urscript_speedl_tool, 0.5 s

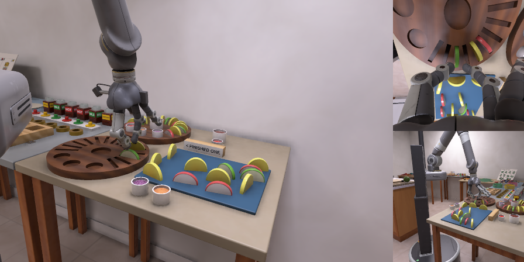R -179 252 694, 5 99 13, 32 -14 94, 17, tips 0 -21 176, 30 124 158, 0 19 179, -30 124 158. Base. Camera 333, 2 29 96, 100 -7 0

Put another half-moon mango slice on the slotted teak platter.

speedl(in_tool([-0.212, 0.073, -0.017, 0.01, 0.02, -0.15]), a=5)
rq_move(227)
set_thumb([0.000, 0.000, 0.000])
set_index([0.000, 0.000, 0.000])
set_middle([0.000, 0.000, 0.000])
set_ring([0.000, 0.000, 0.000])
set_base([0.000, 0.000, 0.000])
